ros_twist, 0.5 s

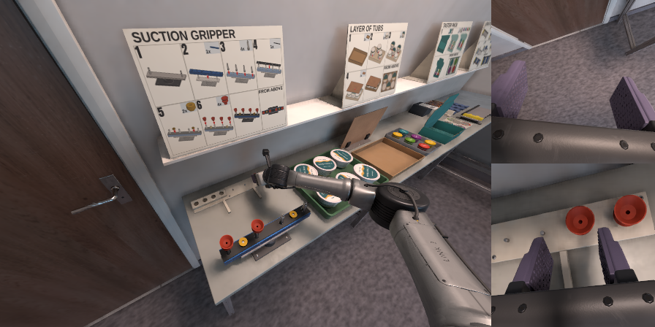R 691 -309 83, 72 3 -69, 4 -100 0, 52. L 294 457 370, 62 -4 -79, -34 -91 -22, 94. Base. Head -24 42. Camera 237 -34 635, 68 -30 -67, -41 -91 0

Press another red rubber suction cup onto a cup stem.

right_twist: {linear: {x: 0.023, y: -0.015, z: -0.013}, angular: {x: 0.00, y: 0.00, z: -0.02}}
right_gripper: {position: 0.052}
left_twist: {linear: {x: 0.000, y: 0.000, z: 0.000}, angular: {x: 0.00, y: 0.00, z: 0.00}}
left_gripper: {position: 0.094}
cmd_vel: {linear: {x: 0.000, y: 0.000}, angular: {z: 0.000}}
head: {pan: 0.00, tilt: 0.00}
